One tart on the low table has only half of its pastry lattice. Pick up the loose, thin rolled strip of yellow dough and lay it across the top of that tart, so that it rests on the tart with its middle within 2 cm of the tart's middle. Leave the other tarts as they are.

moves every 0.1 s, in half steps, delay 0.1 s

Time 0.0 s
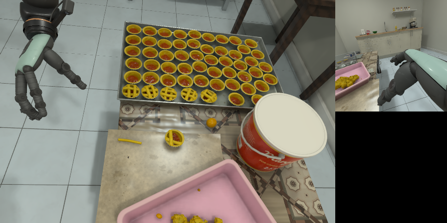C556 R458604323556566450453476415096t515488623i526605624m505606625r484606622l460602603e378553387

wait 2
Rr501490501l500498501
Rr504458494l505476507
Rr505437467l511447495
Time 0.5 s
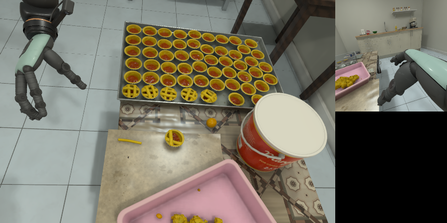C556 R458604323556566450453476415096t515488623i526605624m505606625r484604622l460602603e378553387

Rr504449447l512440467
Rr501477457l507461453
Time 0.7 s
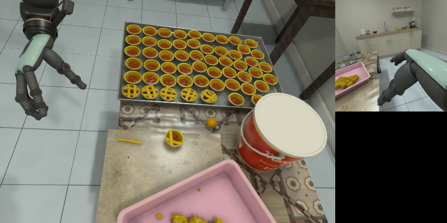C556 R458604323556566450453476415096t515488623i526605624m505606625r488563614l466575610e378553387

Rr500496479l502489465
Rr500499493l499501485
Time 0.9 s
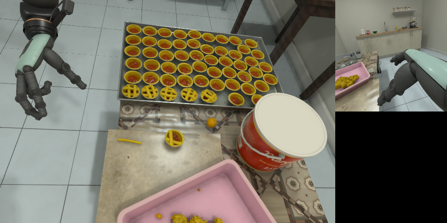C556 R458604323556566450453476415096t515488623i526605624m505606625r489540575l473537577e378553387

Rr500500495l500501494
R504502500498494500500t500503501i500497501m500496500
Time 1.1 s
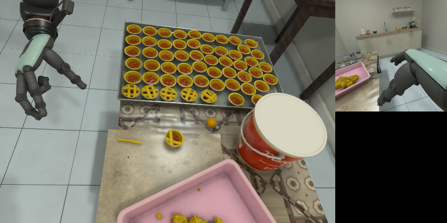C556 R458604323556566450453476415096t515488623i526605624m505606625r489539570l473537563e378553387

R512504501498486500500t500507501i499493501m500493500r500501498
R518508501496478500500t500510501i499490501m500490500
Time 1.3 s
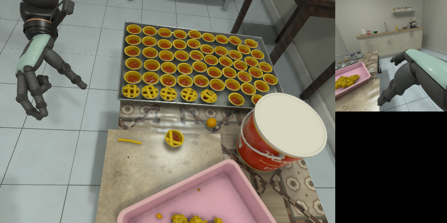C556 R459604323557566451455476414096t515488623i526605625m505606625r489540567l473538560e378553387

R526512500494470500500t500511501i499490500m500489500
R530514502492466501500t500510500i499490500m500489500
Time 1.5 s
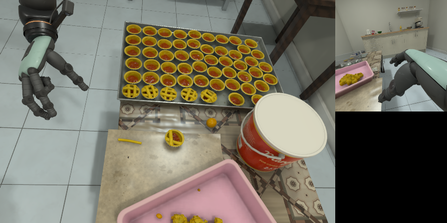C556 R461605323560566455462474411089t515495624i525598626m505599625r489540566l473537560e375553387

R528514502492464499500t500511500i499490500m500489500
R528512502494464498500t500511500i499490500m500489500
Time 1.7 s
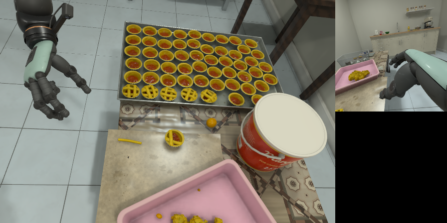C556 R465606324566565461473471408076t515501625i525592626m505592625r489540566l473537560e372553388

R526512502494466500500t500511500i499490500m500489500
R526512502494468498500t500511500i499490500m500489500
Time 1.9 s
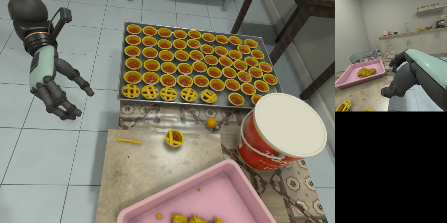C556 R468608324571564469486469406063t515508625i524585626m505585625r489540566l473537560e369552391

R524512502494470498500t500510500i499489500m500489500
R520512503494472500500t500509500i499489500m500489500
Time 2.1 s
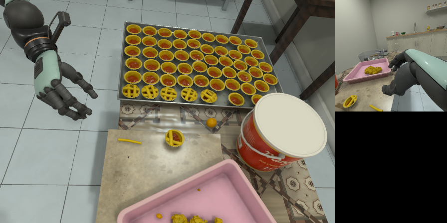C556 R472609325574563476498467406050t515514625i523579626m505579625r489540566l473537560e369552394

R520510501494474500500t500509500i499489500m500489500
R520510499496474500500t500510500i499493500
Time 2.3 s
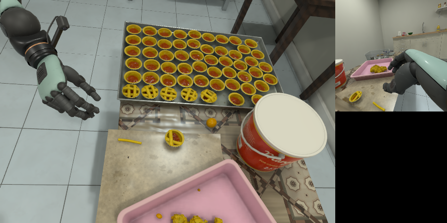C556 R474611325576562483508465407037t515520625i523572626m505572625r489540566l473537560e370552397

R520510499496474498500t500510500i499493500m500495500
R518510501496474498500t500504500m500496500
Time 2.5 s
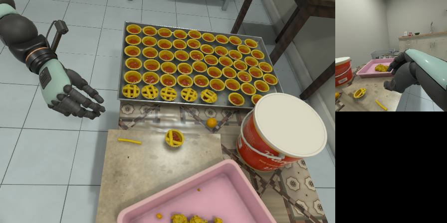C556 R476612326577562489517463409025t515525625i522566626m505565625r489540566l473537560e373552399

R516508501496478500500m500499500
R512506499496484500500t500506498i500496499m500495499r500500499l500500499
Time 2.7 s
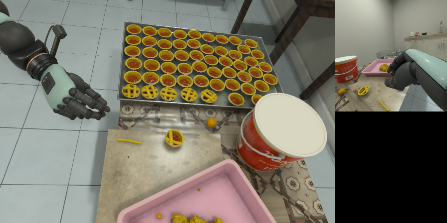C556 R478613326579562496525461411018t515531625i522563626m505563625r489540566l473537560e377553399

R508506499498488500500t500502500i500500499m500499500r500499500l500500499
R504504502500492500500r500499500l500501500
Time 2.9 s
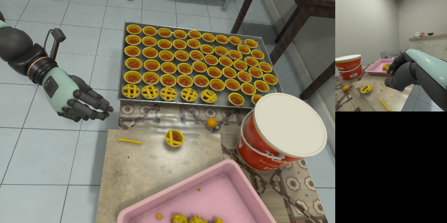C556 R480614326579562499531460414016t515531624i522561626m505562625r489540566l473537560e380553398

R502500500500496500500l500500501
hold
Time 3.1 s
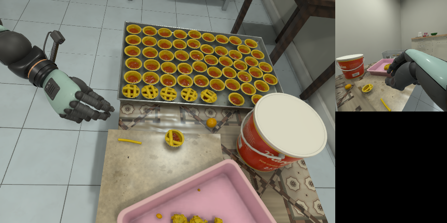C556 R480614326579562502534460415013t515533624i522561625m505561625r489540566l473538559e382553397

R500500500r500501500
hold
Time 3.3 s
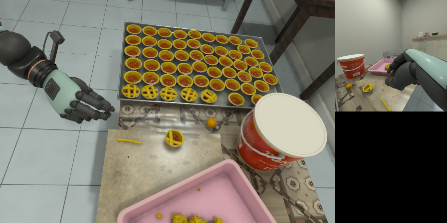C556 R480614326579562502534460415015t515532625i522562625m505561625r489539566l473537560e382553397

R500506500
R500516500e500516500
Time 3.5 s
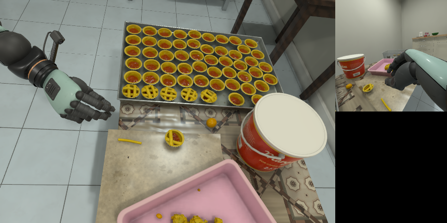C556 R481614326579562502534460415015t515532625i522562625m505561625r489540566l473537560e382553397

R500530500e498534502
R500542500e500542500
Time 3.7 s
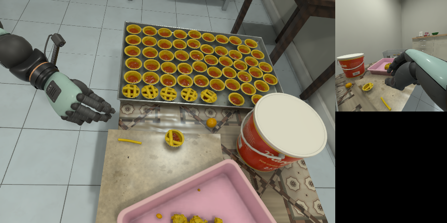C556 R481617326579562502534460415015t515532625i522562625m505561625r489540566l473537560e382555396

R500552500e504542494
R500550500e504540496
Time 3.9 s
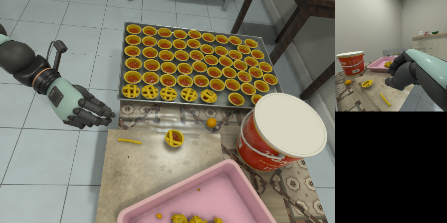C556 R480622326579562502534460415015t515532625i522562625m505561625r489540566l473537560e382559396

R500540500e502540498
R500536500e500538500
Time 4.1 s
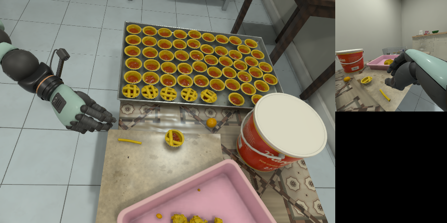C556 R480628326579562502534460415015t515532625i522562625m505561625r489540566l473537560e382564396

R500536500e500538500
R500536500e500538500
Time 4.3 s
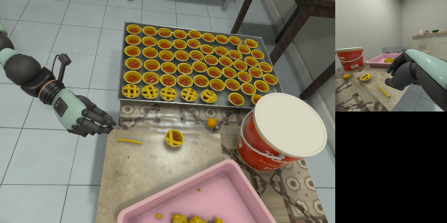C556 R480632326579562502534460415015t515532625i522562625m505561625r489540566l473537560e382568396

R500536500e500538500
R500536500e500538500
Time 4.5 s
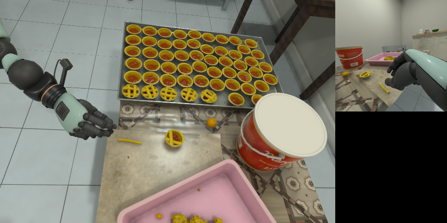C556 R480636326579562502534460415015t515532625i522562625m505561625r489540566l473537560e382572396

R500530500e496538504
R500516500e494530506
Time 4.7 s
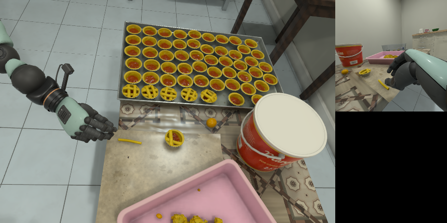C556 R481640326579562502534460415015t515532625i522562625m505561625r489540566l473537560e382577396

hold
hold
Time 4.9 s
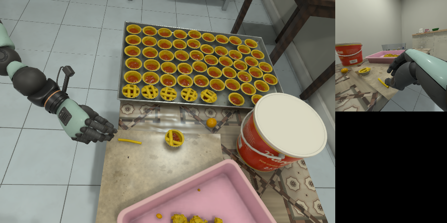C556 R481641326579562502534460415015t515532625i522562625m505561625r489540566l473537560e382580397

hold
R500502500
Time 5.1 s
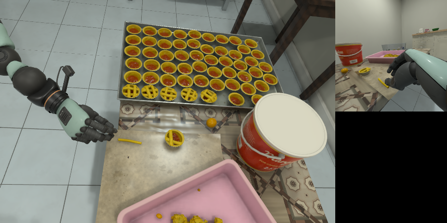C556 R481641326579562502534460415015t515532625i522562625m505561625r489540566l473537560e382580397

hold
R508506499
R520514499500502500500
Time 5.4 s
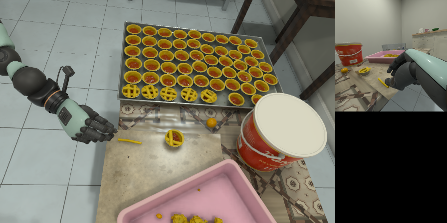C556 R481641326579562502534460415015t515532625i522562625m505561625r489540566l473537560e382580397

R530524496500504502500
R532532498500506502500
